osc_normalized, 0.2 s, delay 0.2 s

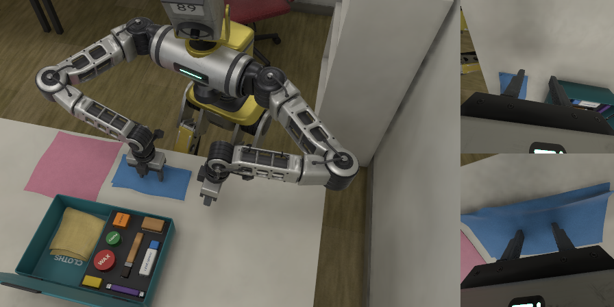R 314 -57 14, 0 0 -100, -29 96 0, 56. L 326 187 132, 4 -17 -98, 97 25 0, 50. Base. Camera 775 514 1132, -49 -29 -82, -50 87 0

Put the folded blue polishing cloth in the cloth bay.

[-0.001, 0.002, 0.000, 0.002, 0.000, 0.003, 0.12, 0.000, 0.000, 0.000, 0.000, 0.000, 0.000, 0.09, 0.000, 0.000, 0.000]
